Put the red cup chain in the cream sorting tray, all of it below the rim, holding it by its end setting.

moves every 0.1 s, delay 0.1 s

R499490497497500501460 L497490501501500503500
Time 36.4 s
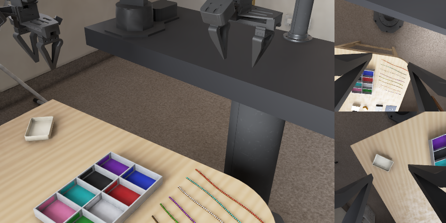C532 R429585439501600502576501435066 L538575421502600500576498435066

R504491495497498501460 L502490497
R512493493496495501460 L509491492
R527499488496488500487 L521490483
R546506482496481500500 L533486473
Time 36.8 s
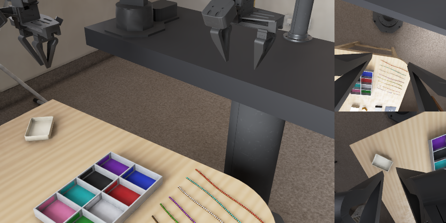C532 R430586439500600502577501437020 L540576421503600500575497434066

R563510474495474500500 L542485464
R575513468494470500500 L548487459
R581516464492468500500 L550490458
R582516460491467500500 L548492460
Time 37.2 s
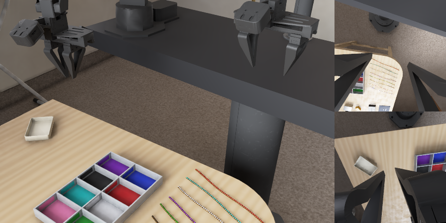C532 R449590431501600498592498460020 L554575411502600500575498434066

R581516460490467500500 L540492466
R580517459490467500500 L530492475
R578518460490468500500 L518492484
R576522461490468500500
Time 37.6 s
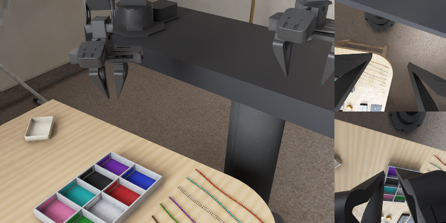C532 R474599421503600491600496496020 L567575401502600500576499435066

R574524462491468500500
R571526462491468500500
R566527465491470499500 L499492498
R559527469491473499500
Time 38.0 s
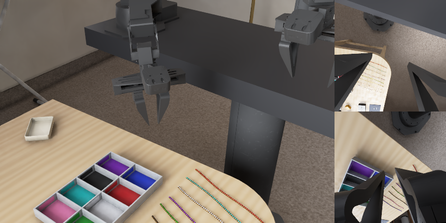C532 R497610411507599487595497532020 L568575400502600500576499435066

R550525474492477499500
R541522479493482499500
R531516482494486499500
R522509485495490499500
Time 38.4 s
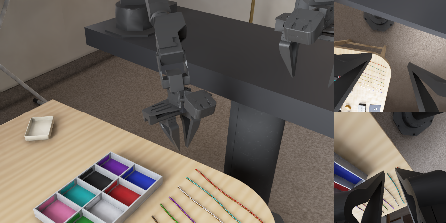C532 R511621406511598484584499554020 L568575400502600500576499435066

R515501487495494499500
hold
hold
hold
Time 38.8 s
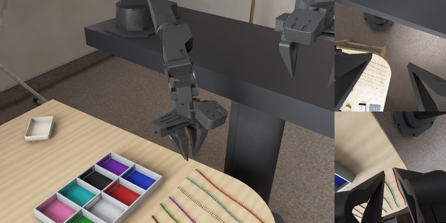C532 R515626404512598484581500559020 L568575400502600500576499435066

R506488492
R509492491497498498500
R512496489496497498500
R514501488496497497500
R515503488496497497500
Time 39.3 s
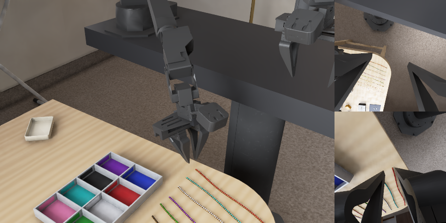C532 R516627404513598483580499560020 L568575400502600500576499435066

R513503487495497497500
R509501488
R506498489496498497500
R503494489
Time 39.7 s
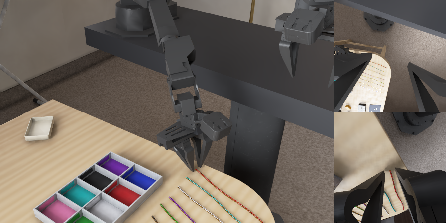C532 R518632402515597483579499562020 L568575400502600500576499435066

hold
hold
hold
R502494493496500499480
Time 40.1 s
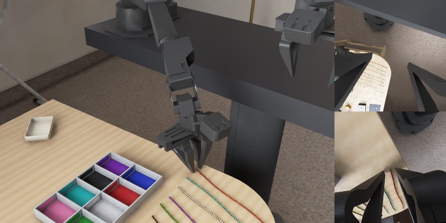C532 R518632401517597482578498562020 L568575400502600500576499435066

hold
R502494493497500499500
R503493496
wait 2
R503482497499500500500
R503469497
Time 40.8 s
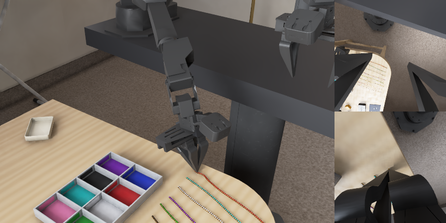C532 R518632401517597481578498562000 L568575400502600500576499435066

R503450498
R502429498
R503409496495501499500
R502398495
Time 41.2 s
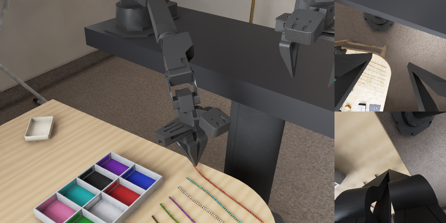C532 R517627403516597484578497562000 L568575400502600500576499435066

R501396494494500499500
R500398495494500498500
R497401494493500498500
R492405496
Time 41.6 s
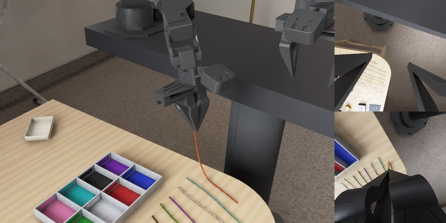C532 R517604403516597484578498562000 L568575400502600500576499435066

R482416501495500499500
R472427507497500500500
R460437512498500501500
R451444515
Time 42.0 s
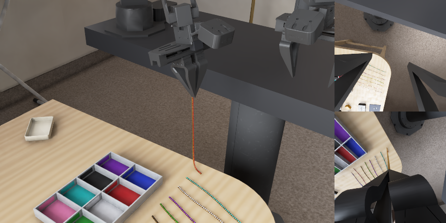C532 R514585405516597484578497563000 L568575400502600500576499435066

R441455519498501502500
R432464521498501502500
R426471523499501503500
R423475525499501503500
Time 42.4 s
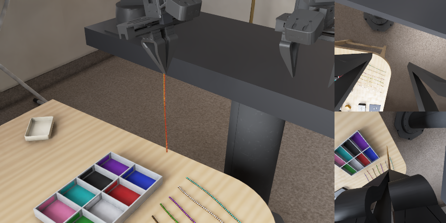C532 R498576411514598486578498563000 L568575400502600500576499435066

R424478528500501503500
R425480530500500503500
R427482530500500503500
R426483530500500504500
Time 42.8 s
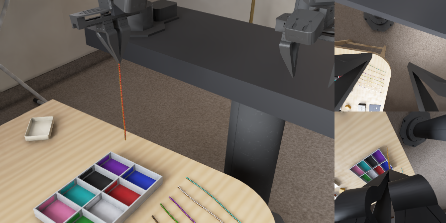C532 R474574419510599490578498563000 L568575400502600500576499435066

R425483529501501504500
R424484528501501504500
R425488526501501504500
R426491524501501504500
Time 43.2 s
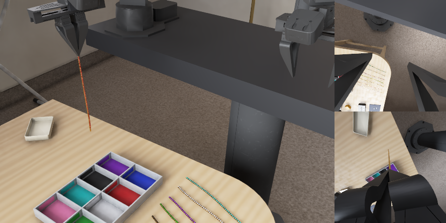C532 R451574428507600495578498563000 L568575400502600500576499435066

R434492522
R442492521500500503500
R451491517500500503500
R460490513
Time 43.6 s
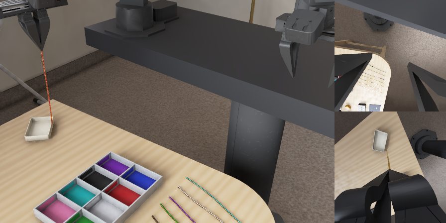C532 R429574436504600498578498563000 L568575400502600500576499435066

R469489507499500502500
R477489503499500502500
R486489500
R492490498
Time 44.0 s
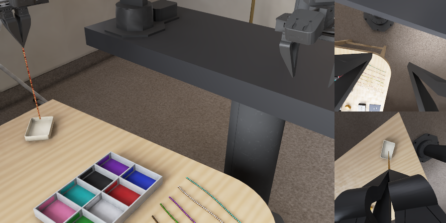C532 R419574440503600500578498562000 L568575400502600500576499435066

hold
hold
hold
hold
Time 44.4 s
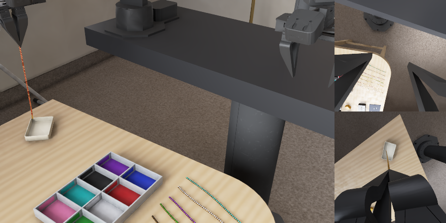C532 R418574441503600500578498562000 L568575400502600500576499435066

hold
hold
hold
hold
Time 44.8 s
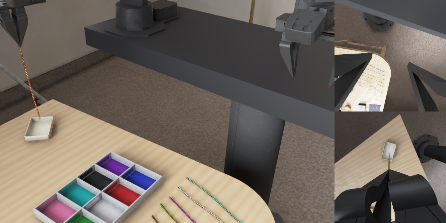C532 R418574441503600500578498562000 L568575399502600500576499435066

hold
hold
hold
hold
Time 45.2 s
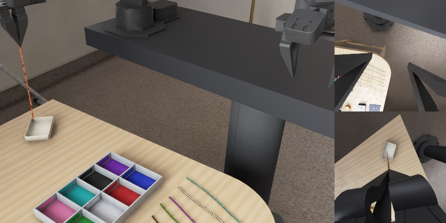C532 R418574441503600500578498562000 L568575399502600500576499435066

hold
hold
hold
hold
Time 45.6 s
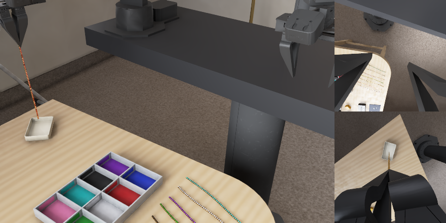C532 R418574441503600500578498562000 L568575399502600500576499435066

hold
hold
R500498496
R505508496498500501500
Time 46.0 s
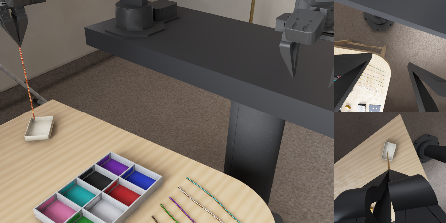C532 R418574441503600500578498562000 L568575399502600500576499435066

R508521497499500500500
R511531499
R507531506498500500500
R500528513496500501500
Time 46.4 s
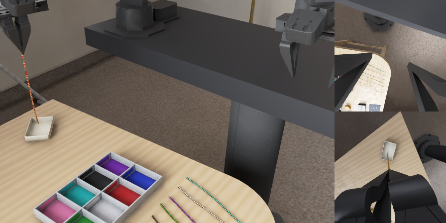C532 R419580440503600500578498562000 L568575399502600500576499435066

R491531514497500501500
R482533509498500501500
R481532493497501501500
R487536479498501501500
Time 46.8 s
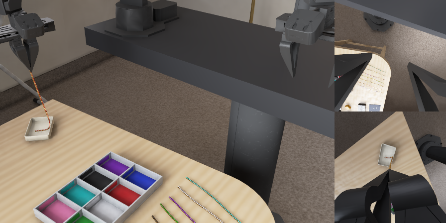C532 R418592444503600499578498563000 L568575399502600500576499435066

R496534468
R503531462
R511531465
R516532473
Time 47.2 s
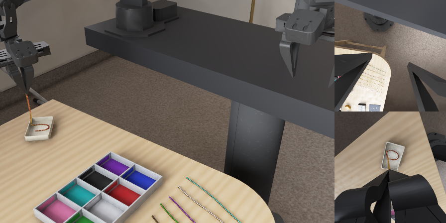C532 R416606439503600500579497562000 L568575399502600500576499435066

R515534491
R512535508498499500500
R506533520499500500500
R502528522500500500500
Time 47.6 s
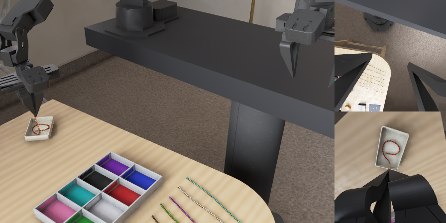C532 R421619435503600499578499563000 L568575399502600500576499435066

R496519516
R494512511
R494505505
hold
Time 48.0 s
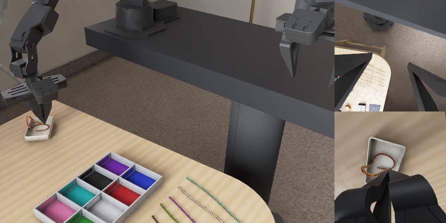C532 R422627441503600500578498563000 L568575399502600500576499435066

hold
hold
hold
hold
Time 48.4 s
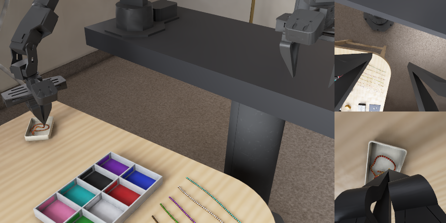C532 R421628442503600500578498562000 L568575399502600500576499435066

hold
hold
hold
hold
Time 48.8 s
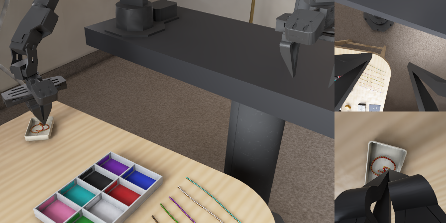C532 R421628442503600500578498562000 L568575399502600500576499435066

hold
hold
hold
hold
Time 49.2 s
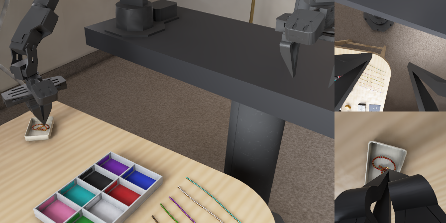C532 R421628442503600500578498562000 L568575399502600500576499435066

hold
hold
hold
hold
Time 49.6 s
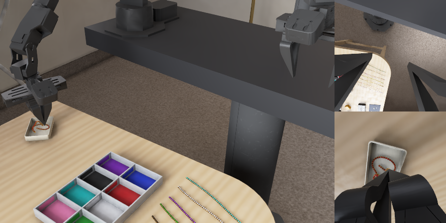C532 R421629442503600500578498562000 L568575399502600500576499435066

hold
hold
R492495495498500501500
R488495493497500501513
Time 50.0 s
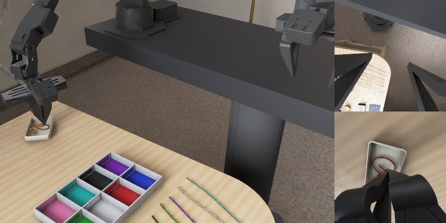C532 R421629442503600500578498562000 L568575399502600500576499435066

R487495492
R488493492
hold
R494490493
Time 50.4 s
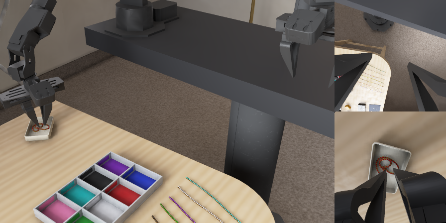C532 R419629442503600500578498562013 L568575399502600500576499435066

R495480495
R496467496498500502500
R495451496
R495437494496501503540
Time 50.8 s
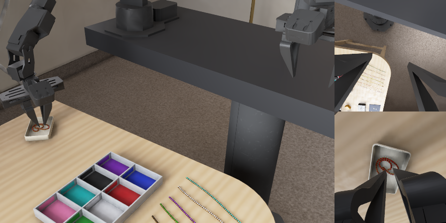C532 R419629442504600501578497563013 L568575399502600500576499435066

R494430492495501503540
R494430491495501503535
R494437491
R493447490
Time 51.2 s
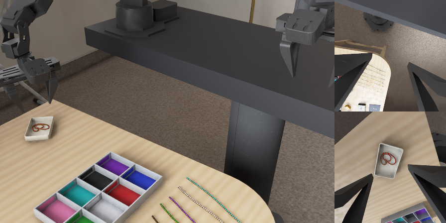C532 R419614442503600500578498563066 L568575399502600500576499435066

R493460491
hold
R494476492
hold
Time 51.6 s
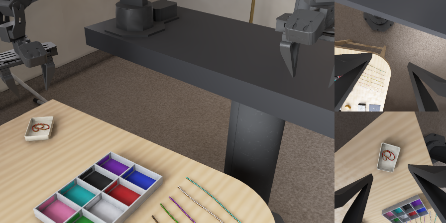C532 R419605442503600500578498563066 L568575399502600500576499435066

hold
hold
hold
hold
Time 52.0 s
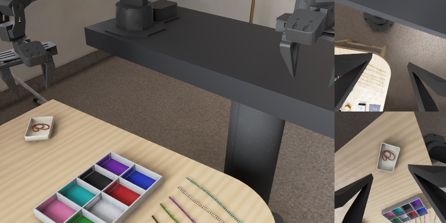C532 R419605442503600501578498563066 L568575399502600500576499435066

hold
hold
hold
hold
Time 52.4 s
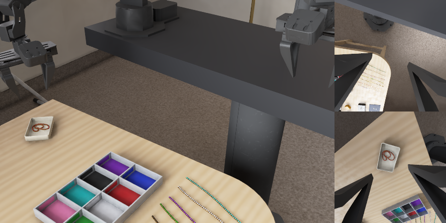C532 R419605442503600500578498563066 L568575399502600500576499435066

done
